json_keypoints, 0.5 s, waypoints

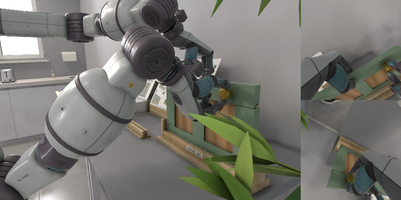R 745 -369 239, 100 3 1, 0 30 -95, 14, tips 21 32 153, 23 78 154, 9 56 79. L 783 -236 256, 3 -3 -100, -100 0 -3, 14, tips 22 -39 153, 30 -74 155, 5 -74 154. Base. Camera 347 -731 342, 45 87 -21, 88 -47 -4
{"right": {"points": [624.7, -371.8, 237.5, 744.6, -373.7, 255.1, 744.7, -363.5, 222.8], "thumb": [20.7, 32.5, 152.7], "index": [23.5, 77.7, 154.4], "middle": [9.1, 55.7, 79.1]}, "left": {"points": [779.6, -231.9, 376.2, 765.7, -236.1, 255.9, 800.1, -236.0, 256.8], "thumb": [22.2, -39.3, 153.0], "index": [30.3, -73.7, 154.8], "middle": [5.5, -74.4, 154.0]}, "base": [0.0, 0.0, 0.000]}

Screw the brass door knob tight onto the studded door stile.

{"right": {"points": [624.8, -374.7, 239.4, 744.6, -367.8, 258.6, 744.9, -375.2, 221.4], "thumb": [20.3, 29.8, 152.8], "index": [23.2, 80.3, 154.1], "middle": [9.1, 55.2, 79.3]}, "left": {"points": [779.1, -231.7, 377.1, 772.4, -235.9, 256.9, 792.6, -235.8, 257.5], "thumb": [23.9, -60.8, 146.0], "index": [29.5, -57.6, 148.8], "middle": [5.2, -68.4, 151.3]}, "base": [0.0, -0.2, 0.000]}
